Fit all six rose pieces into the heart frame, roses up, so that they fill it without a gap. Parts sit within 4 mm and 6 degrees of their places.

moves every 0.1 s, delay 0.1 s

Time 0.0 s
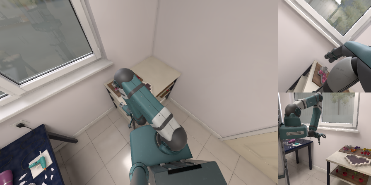C556 R468696335464588532441452565096t515488623i521606624m504606625e485581324

hold
R510500510500504500500
R526500525500511500500
R558500545500522500500
R592500562500533500500
R618500563500540500500
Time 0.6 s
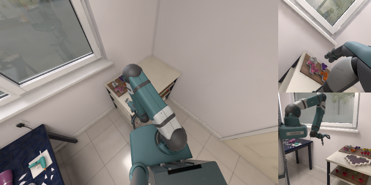C556 R489696352475588541461452579096t515488623i521606624m504606625e503581337

R632499550500542500500
R620499531501537499500
R593499514501528499500
R557500504500516499500
R526500501500507499500
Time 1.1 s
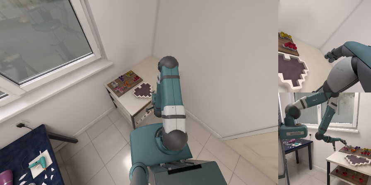C556 R539696366498588548508452588096t515488623i521606624m504606625e542581346

hold
R503500500
hold
R501500500500500500500
hold
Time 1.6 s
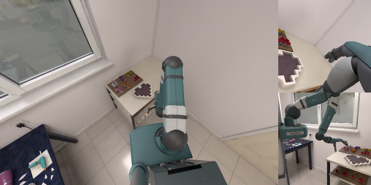C556 R541696367500588548509452587096t515488623i521606624m504606625e544581346

B500500504
B500500511
B500500520
B500500528
B500500536
B500500543
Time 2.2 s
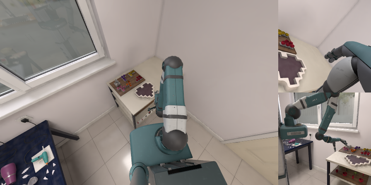C556 R541696367500588548509452587096t515488623i521606624m504606625e543581346

B500500550
B500500556
R499500499 B500500562
B500500568
B500500573
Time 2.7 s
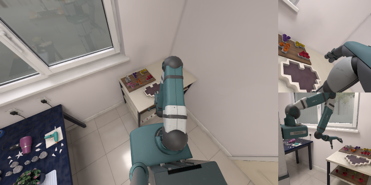C556 R541696366500588548509452587096t515488623i521606624m504606625e542581346

B500500577
B500500580
B500500583
B500500586
B500500589
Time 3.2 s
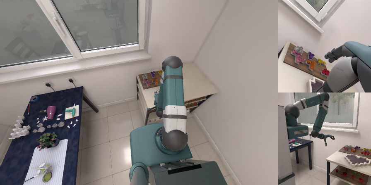C556 R541696366500588548509452587096t515488623i521606624m504606625e541581346

B500500590
B500500589
B500500589
B500500588
B500500586
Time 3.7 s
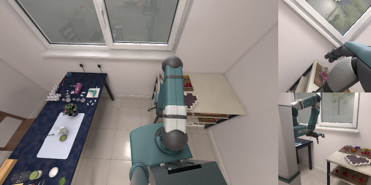C556 R541696366500588548509452587096t515488623i521606624m504606625e541581346

B500500583
B500500579
B500500575
B500500572
B500500566
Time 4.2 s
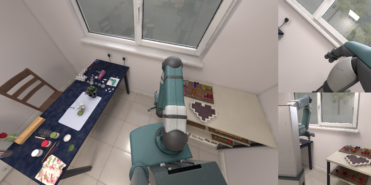C556 R541696366500588548509452587096t515488623i521606624m504606625e542581346

B500500560
B500500554
B500500547
B500500540
B500500532
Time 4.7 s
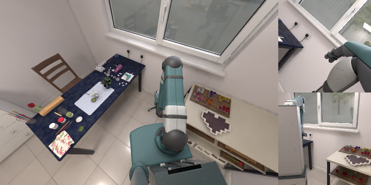C556 R541696366500588548509452587096t515488623i521606624m504606625e543581346

B500500525
R501500501 B500500517
B500500509
R501500500
hold
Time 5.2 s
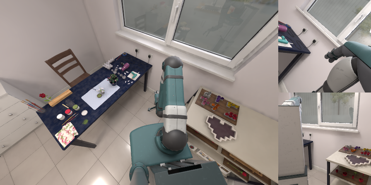C556 R541696367500588548509452587096t515488623i521606624m504606625e544581346

hold
hold
B502500500
B509500500
B519500501
B529500501
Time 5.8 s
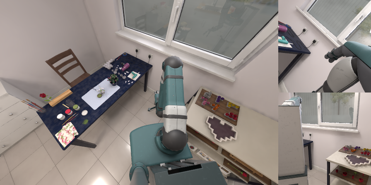C555 R541696367500588548509452587096t515488623i521606624m504606625e544581349

B537500501
B545500501
B553500501
B560500501
B566500501
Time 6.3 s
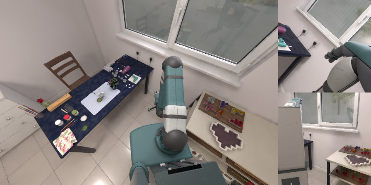C555 R541696367500588548509452587096t515488623i521606624m504606625e544581350

B569500501
B572500501
B573500502
B575500502
B573500502
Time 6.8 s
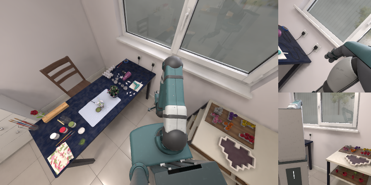C556 R541696366500588548509452587096t515488623i521606624m504606625e544581350

B571500501
B567500501
B563500501
B557500501
B550500501
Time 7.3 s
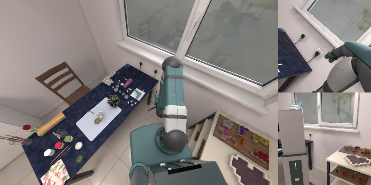C556 R541696366500588548509452587096t515488623i521606624m504606625e544581349

B542500501
B533500501
B524500501
B515500500
hold
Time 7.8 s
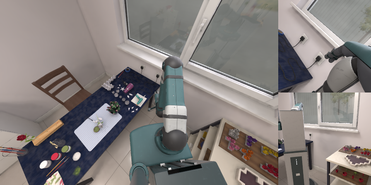C556 R541696366500588548509452587096t515488623i521606624m504606625e544581346

B502500496
B502500491
B504500484
B506500478
B508500473
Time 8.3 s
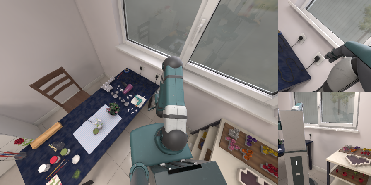C556 R541696366500588548509452587096t515488623i521606624m504606625e545581346

B510500468
R501500500 B512500462
B513500456
R501500501500500500500 B515499451
B516499446
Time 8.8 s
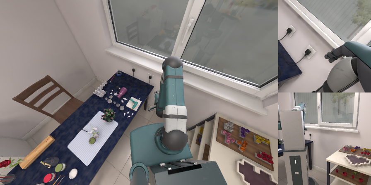C556 R542696366500588548509452587096t515488623i521606624m504606625e546581347

B518499442
B519499439
B521499433
R501500500 B522499429
B523498425
